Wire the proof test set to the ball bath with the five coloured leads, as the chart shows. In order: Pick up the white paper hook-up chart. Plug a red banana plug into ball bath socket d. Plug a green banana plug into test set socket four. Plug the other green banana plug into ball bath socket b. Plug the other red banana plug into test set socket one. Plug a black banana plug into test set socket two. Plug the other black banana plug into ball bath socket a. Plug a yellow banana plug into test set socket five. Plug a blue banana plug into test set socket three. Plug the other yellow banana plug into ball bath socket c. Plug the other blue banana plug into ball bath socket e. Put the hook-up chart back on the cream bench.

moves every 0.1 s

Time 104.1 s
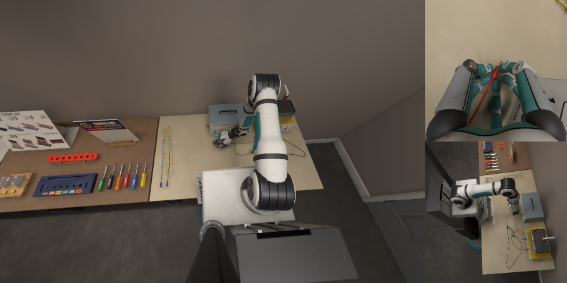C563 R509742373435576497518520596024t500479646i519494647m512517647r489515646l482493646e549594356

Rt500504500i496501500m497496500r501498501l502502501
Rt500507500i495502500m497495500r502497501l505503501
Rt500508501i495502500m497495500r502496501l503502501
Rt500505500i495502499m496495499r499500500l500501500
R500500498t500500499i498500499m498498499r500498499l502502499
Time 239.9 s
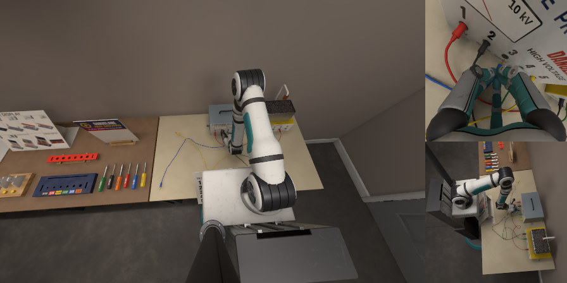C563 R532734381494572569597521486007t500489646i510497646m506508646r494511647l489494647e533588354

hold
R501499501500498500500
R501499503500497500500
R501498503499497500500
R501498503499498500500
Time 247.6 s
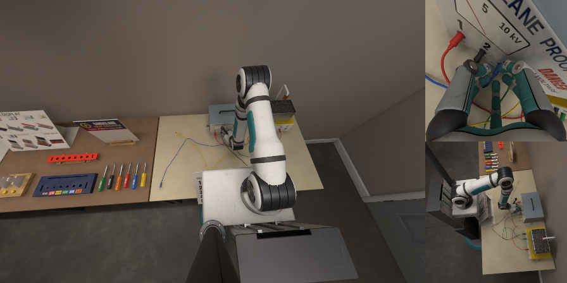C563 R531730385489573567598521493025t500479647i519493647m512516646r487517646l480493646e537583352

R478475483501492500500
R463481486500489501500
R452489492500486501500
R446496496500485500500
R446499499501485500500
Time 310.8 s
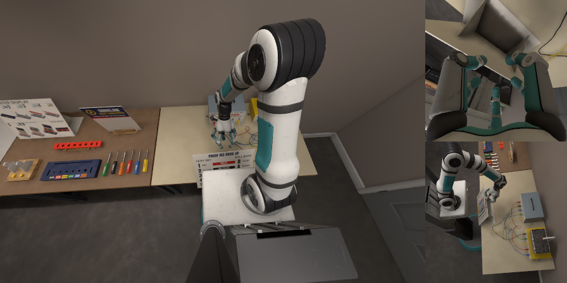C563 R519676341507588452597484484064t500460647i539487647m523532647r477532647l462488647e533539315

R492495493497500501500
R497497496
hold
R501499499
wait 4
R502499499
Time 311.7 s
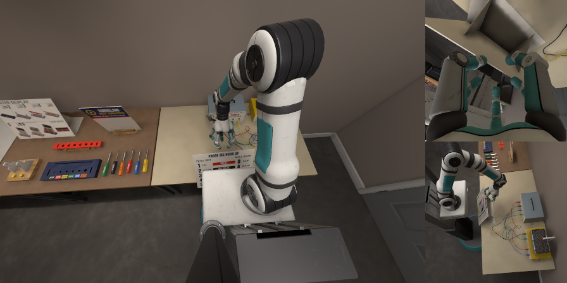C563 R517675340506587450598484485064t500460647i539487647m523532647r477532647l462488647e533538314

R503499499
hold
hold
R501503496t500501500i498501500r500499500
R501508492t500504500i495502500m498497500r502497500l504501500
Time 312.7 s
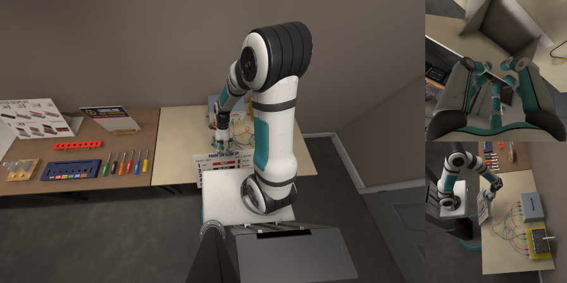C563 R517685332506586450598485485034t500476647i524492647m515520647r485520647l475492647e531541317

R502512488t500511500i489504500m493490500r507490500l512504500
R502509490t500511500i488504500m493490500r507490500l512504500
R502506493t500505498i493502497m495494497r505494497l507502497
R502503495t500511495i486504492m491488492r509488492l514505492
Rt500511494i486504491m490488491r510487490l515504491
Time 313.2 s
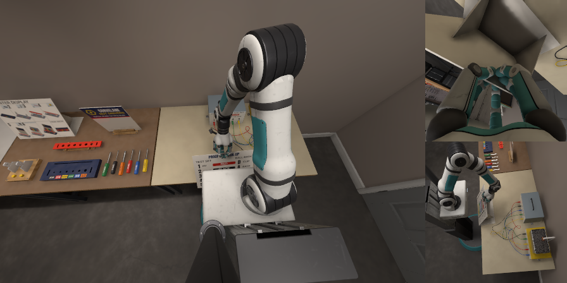C563 R518689328506587450598485485008t500488645i510496644m507508645r492510645l488497645e529542319

Rt500512493i486505491m490487490r511486489l516505490
Rt500513492i485506490m489486489r512484488l518505488
hold
Rt500514491i484506488m488485486r513483485l520506486
Rt500516490i482507486m487483484r515481483l522506484
Rt500518488i479508484m485481482r516479481l525507482
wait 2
R501497498
R501495497
R502491495
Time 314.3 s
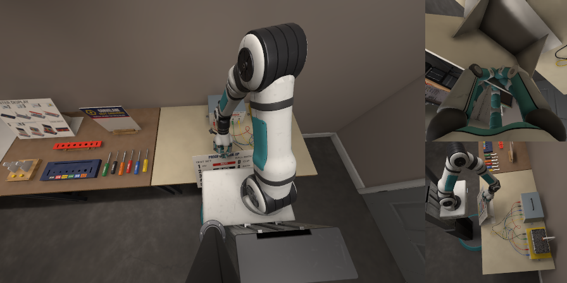C563 R518688328506587450598485484005t500489645i507497643m506507644r493509645l489497645e530542318

R502488493
R502487492
R502486492
R502488493
R501491495
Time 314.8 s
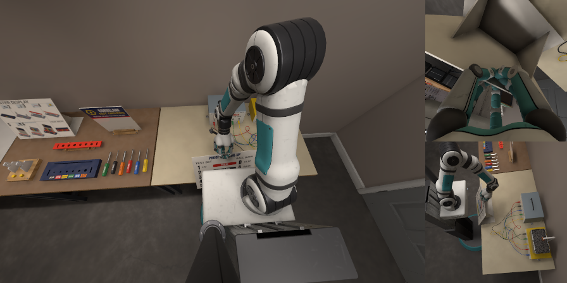C563 R518682324506587451598485485005t500489645i507497643m507507644r493509645l489497645e532537312

R501495498
hold
hold
hold
R501493499499499500500
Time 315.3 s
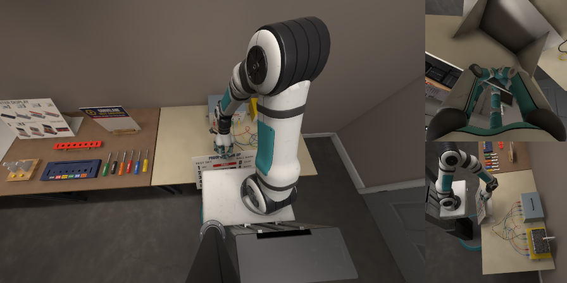C563 R518681324506587451598485485005t500489645i507497643m507507644r493509645l489497645e532537311

R501488500
R500484504
R499482509500501500500
R497484517500503500500
R496487524499504500500
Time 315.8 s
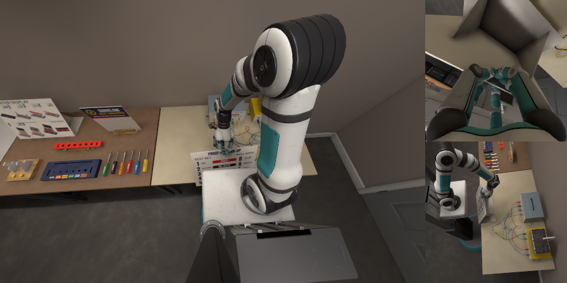C563 R517673329505587450597485483005t500489645i507497643m507507644r493509645l489497645e534534307

R494492531499504500500
R493498535500504500500
R493508532500504500500
R494518526500503500500
R497523518500502500500
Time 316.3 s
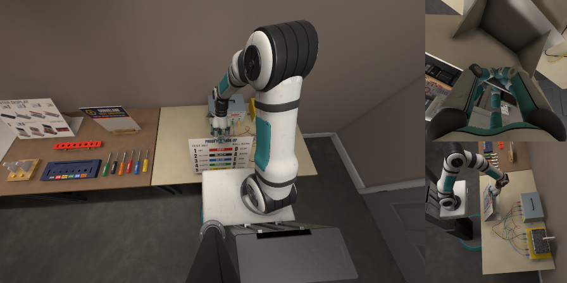C563 R513674344502586449596484477005t500489645i507497643m507507644r493509645l489497645e532541318

R499523511
R501519508
R501515507
R501511507
R501507505
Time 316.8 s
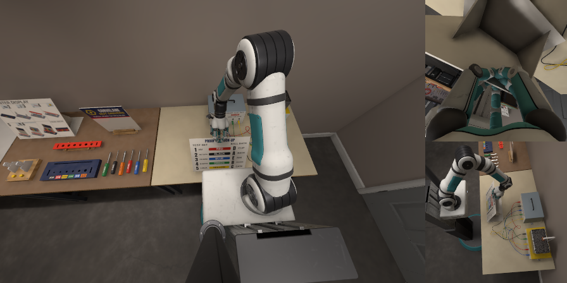C563 R512686351501586449596484476005t500489645i507497643m507507644r493509645l489498645e529549327

R501504503
R501503501
R501502500
R501500500
hold
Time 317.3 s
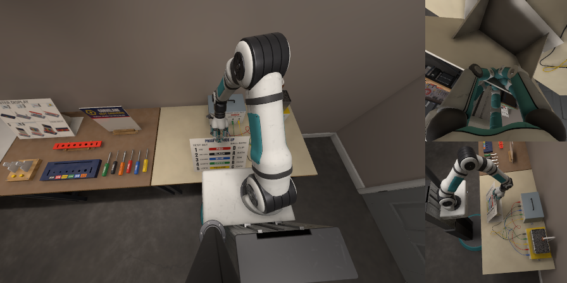C563 R512688353501586450596484476005t500489645i507497643m507507644r493509645l489497645e529550329

hold
R502499500501501500500t500517489i481507485m485482483r515480482l523506482
Rt500504495i494503494m493493492r507491491l510502491
Rt500479502i521494503m510516502r490514501l484494501
Rt500467502i539489504m521531503r481527502l468489502
R501499499t500462502i538489504m521532503r478532502l463487503
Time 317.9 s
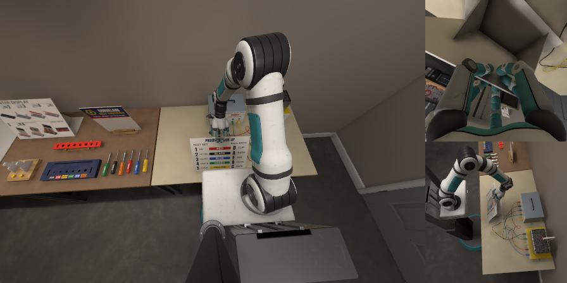C563 R512688353501587450595484475034t500472646i522492645m515518645r486519645l477493645e529550329

R501499499t500476500i527492502m521532500
R501496501t500490500m509514500r491512500l487495500
R501492504t500498500m503504500
R501487507
R501482509
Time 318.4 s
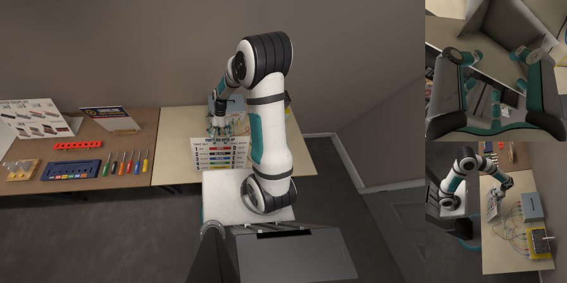C563 R512685355501587450596484475088t500449647i549484647m531543646r470541646l451484647e530549328

R502475509501500500500
R502469506502500500500
R502467493504500500500
R503468481506500500500
R503472477506500500500
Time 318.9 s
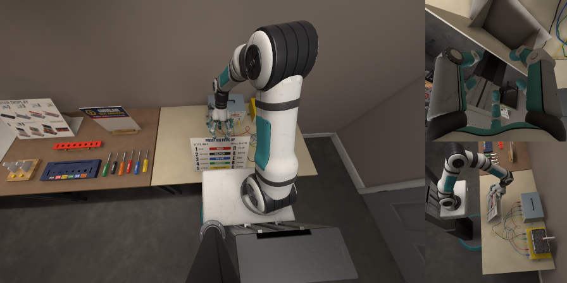C563 R513670354501590456595486474087t500449647i549484647m531542646r470542646l451484647e533539315

R502477479505500500500
R502484484504500500500
R502489489
R502494494501500500500
hold
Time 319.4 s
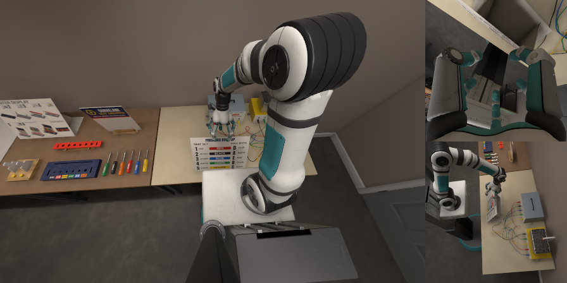C563 R514662347501593462595488473087t500449647i549484647m531542646r470542646l451484647e536532302

R501499499
hold
hold
R501496499501500500500
R501492499503500500500
R501488498506500499500
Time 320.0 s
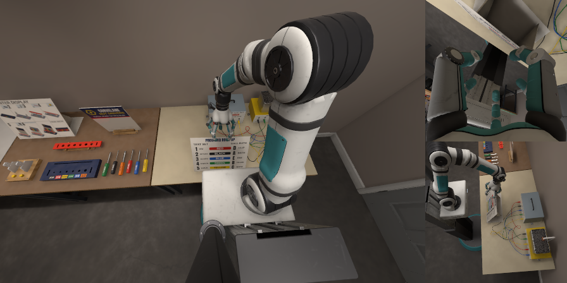C563 R513660347501593464595489473087t500449647i549484647m531542646r470542646l451484647e537531300

R501485497507500498500
R501483498508500498500
R501484499508500499500
R501487499506499500500
R502492499504499500500
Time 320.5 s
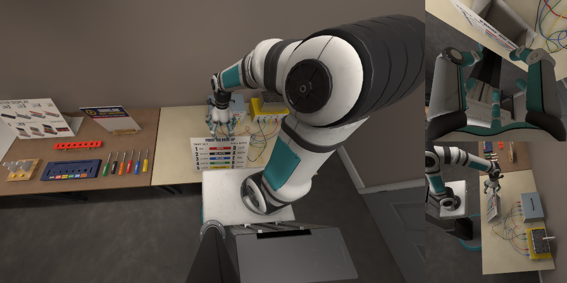C563 R513653347503597477595490472087t500449647i549484647m531542646r470542646l451484647e540527288

R501496499
hold
hold
hold
hold
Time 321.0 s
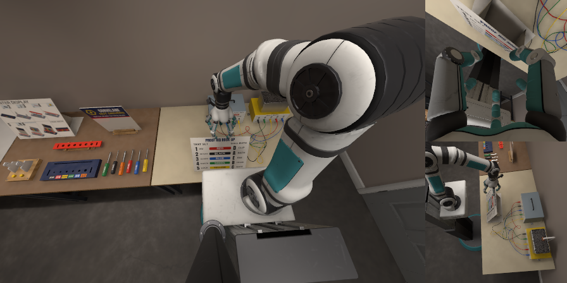C563 R513652347503598479595490472087t500449647i549484647m531542646r470542646l451484647e541527286

hold
hold
hold
hold
hold
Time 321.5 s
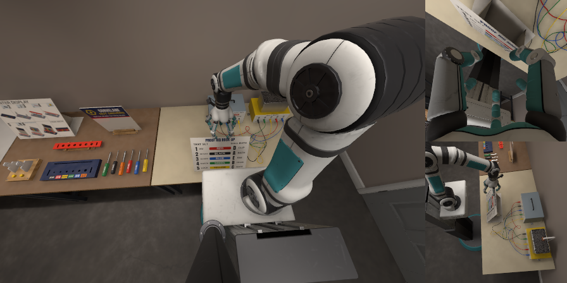C563 R513652347503598479595490472087t500449647i549484647m531542646r470542646l451484647e541527286

done
